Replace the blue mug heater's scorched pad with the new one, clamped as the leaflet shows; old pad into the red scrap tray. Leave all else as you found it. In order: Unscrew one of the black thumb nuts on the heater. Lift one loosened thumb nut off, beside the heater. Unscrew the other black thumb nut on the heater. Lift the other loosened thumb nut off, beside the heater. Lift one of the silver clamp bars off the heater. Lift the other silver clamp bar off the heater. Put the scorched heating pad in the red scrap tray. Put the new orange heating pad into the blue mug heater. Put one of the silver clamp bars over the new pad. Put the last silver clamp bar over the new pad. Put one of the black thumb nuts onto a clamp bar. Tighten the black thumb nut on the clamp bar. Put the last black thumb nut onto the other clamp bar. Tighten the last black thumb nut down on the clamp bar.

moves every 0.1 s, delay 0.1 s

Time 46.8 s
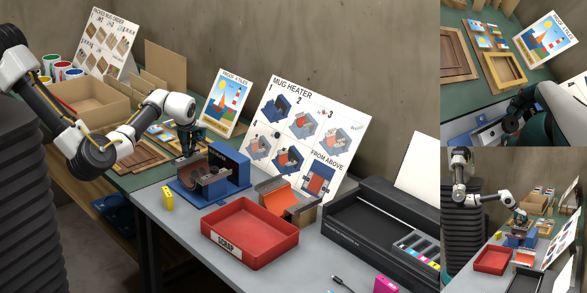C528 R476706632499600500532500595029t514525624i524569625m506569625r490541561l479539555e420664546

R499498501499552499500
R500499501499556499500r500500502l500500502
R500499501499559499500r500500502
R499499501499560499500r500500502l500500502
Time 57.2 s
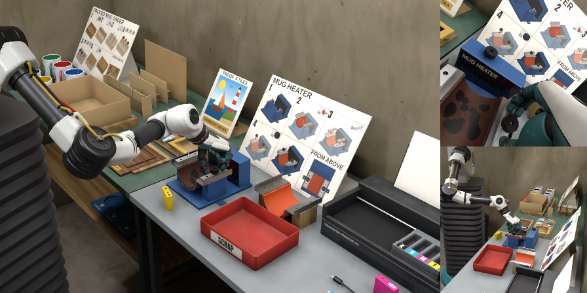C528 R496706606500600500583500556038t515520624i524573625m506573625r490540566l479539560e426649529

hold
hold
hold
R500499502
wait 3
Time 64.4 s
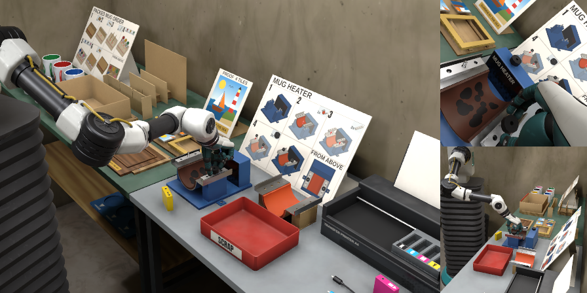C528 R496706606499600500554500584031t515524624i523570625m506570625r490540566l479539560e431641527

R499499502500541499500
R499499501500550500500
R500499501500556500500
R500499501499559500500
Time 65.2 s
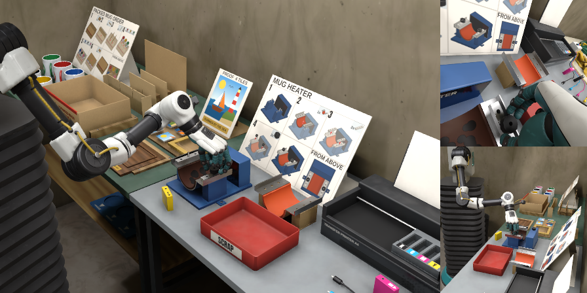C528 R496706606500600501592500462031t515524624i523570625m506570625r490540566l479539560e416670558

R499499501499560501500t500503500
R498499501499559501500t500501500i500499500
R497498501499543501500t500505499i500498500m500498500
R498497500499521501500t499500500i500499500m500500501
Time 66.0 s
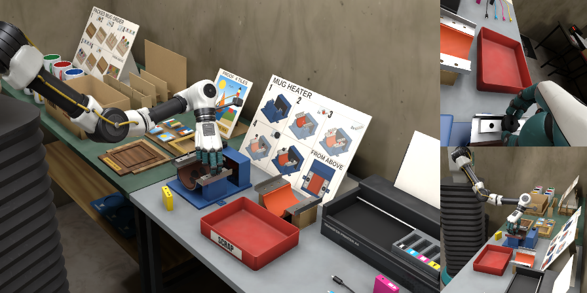C528 R496707607500600500516500401024t515528624i523566625m506567624r490540566l479539560e423662589

Rm500496500
Rt500505499i500497499m500498499
Rt501513497i499492498m500495498r500500497l500500498
Rt501515496i499492498m500494497
Rt501512496r500500497l501500497
Rt501513496m499493497r500500497l501501497
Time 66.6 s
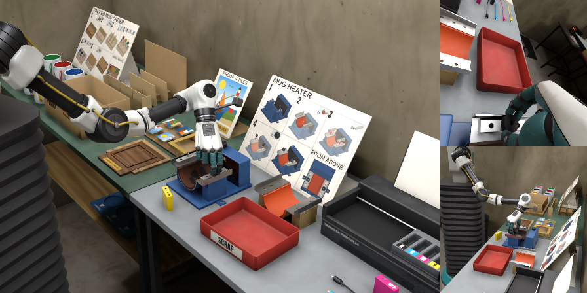C528 R496707607500600500517500401020t515529624i524564625m507565625r490540564l479539558e423662589

R499498500500484500500i499493498
R499498500500461500500r500500497l500500498
R498498499500446500500t501514496r500500497l500500498
R498498499500441499500t501516495i499491497m500492497l500500498
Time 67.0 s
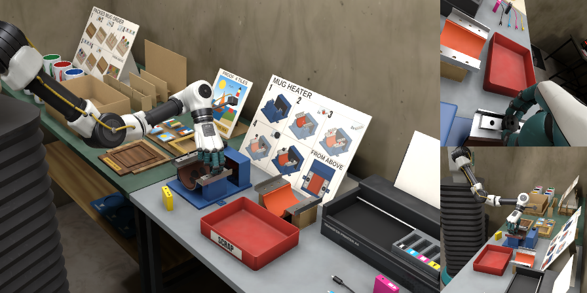C528 R496707607499600500540500408020t516530624i523564625m506565625r490540561l479540555e420666583

R499498499500441499500t501517495m500491497r500501497l500501498
R499497500501441500500t500518494l500501498
R499497500501441500500
R499498500500440500500r500501499l500501499
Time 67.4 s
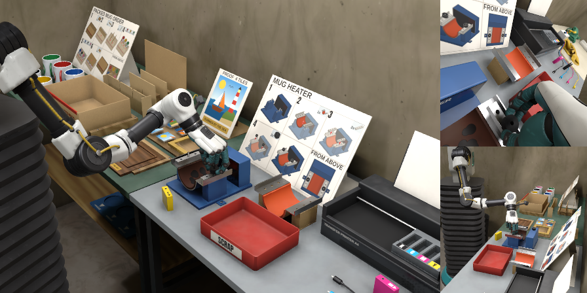C528 R496707607500600500594500467019t516530624i524564625m506564625r490541557l478541552e416670558

R499498500500441500500l500501499
R499498501501442501500
R499497501501449501500r499502499
R500497501501458501500
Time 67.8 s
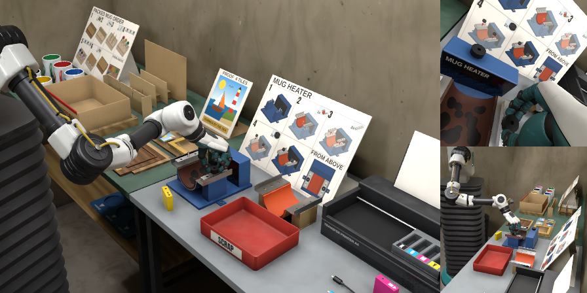C528 R496707606500600499588500548019t516530624i524564625m506565625r490541556l478542551e424654532

R500498501501465501500
R500498501501468500500
R500498500501468500500
R500498500500467500500
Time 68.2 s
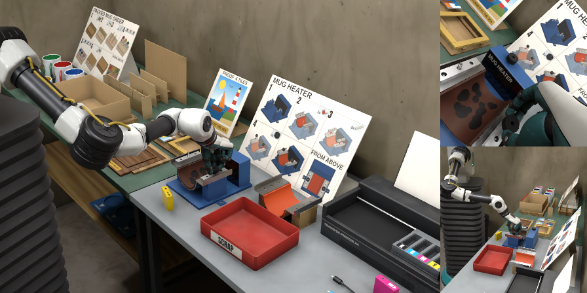C528 R496707606500600499551501586019t515530624i524563625m506564625r490543556l478542551e431641528

R499498501500467500500
R499498501500465500500
R499498501500461501500
R499498501500457501500
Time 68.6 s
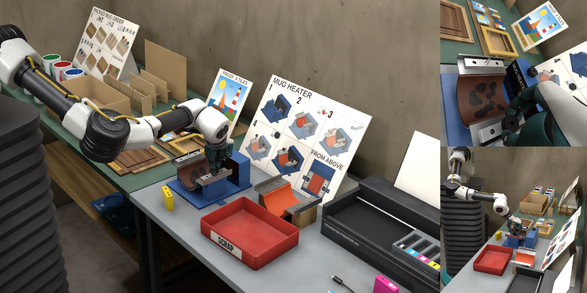C528 R496707606501600500507500600019t516530624i524563625m506564625r490543556l478542551e435641534

R499498501500456500500
R499498501499457500500
R499498501499459500500t499515495i499492498m500493497
R497498502499471501500t499506498i499496499m500497499
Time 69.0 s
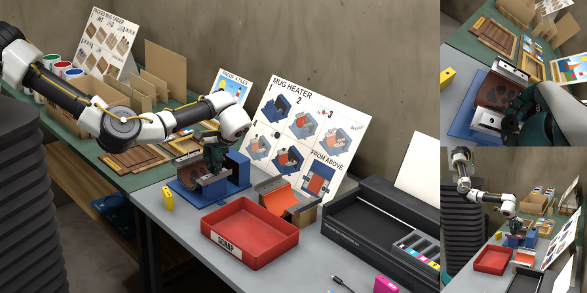C528 R497707606501600501451500587019t517530624i524564625m506564625r490543556l478542551e439647555

R497497502499486501500t499499500i499500500m500501500
Rt499499500i500501500
R497498500i500501500
hold
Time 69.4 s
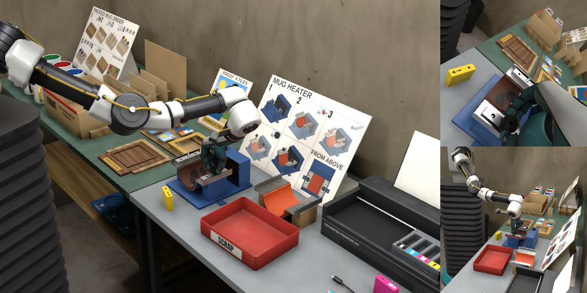C528 R497706607500600501429499571022t518528624i524565625m506565625r490543556l478542551e442644569

R497498500
hold
R498498500499506500500t499499500i500503500m500503500
R498499499499521499500t498498500
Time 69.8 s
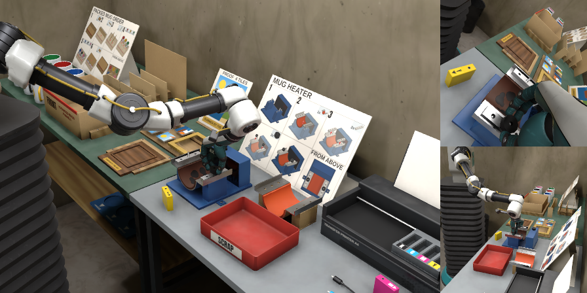C528 R497706607500600500429500571023t517527624i524565625m506565625r490543556l478542551e442644569

R498498499500534499500m500503500
R497498498501541500500
R498497499501543500500i500501500m500501500r500499502l500500503
R498498499501544500500t500499500i500501500m500501500r500498506l501498505
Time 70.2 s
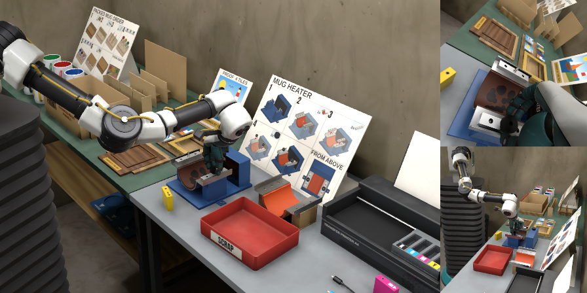C528 R497707607500600499462501593028t516525624i524568625m506568625r490543556l478542551e438646550

R498498501501542500500i500501500r500499504l501497505
R498498501501537500500r500499506l501498504
R499498501500534500500r500499505l500500503
R499499501500533500500l500500502
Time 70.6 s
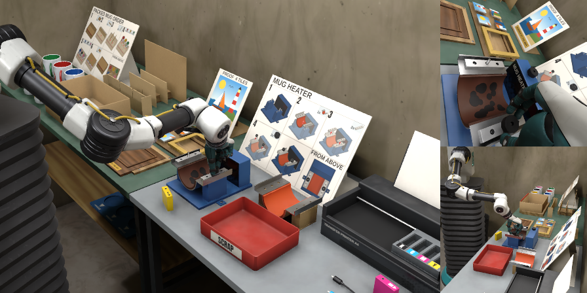C528 R496706606500600499518501598030t515524624i524569625m506569625r490541561l479539556e434640532

R498499501500533499500r500500502l500500502
R498498501501533499500r500500501
R499498501501534499500
R499499501500539500500
